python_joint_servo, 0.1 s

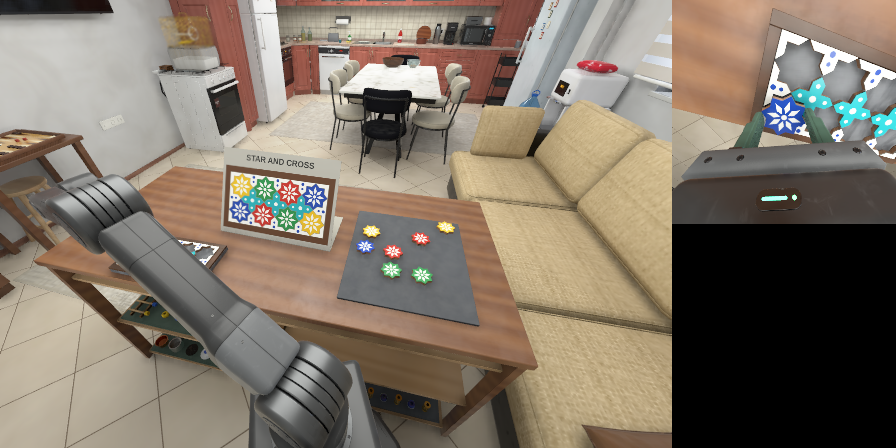R joints -48 66 32 0 81 50, 595 492 53, -1 0 -100, -4 -100 0, 58. Torso joints 342. Base. Camera -85 -15 633, 75 -16 -64, -21 -98 0
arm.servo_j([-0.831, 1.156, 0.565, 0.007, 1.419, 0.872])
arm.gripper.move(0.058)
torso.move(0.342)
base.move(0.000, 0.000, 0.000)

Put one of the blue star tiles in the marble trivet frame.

arm.servo_j([-0.832, 1.153, 0.579, 0.006, 1.401, 0.870])
arm.gripper.move(0.048)
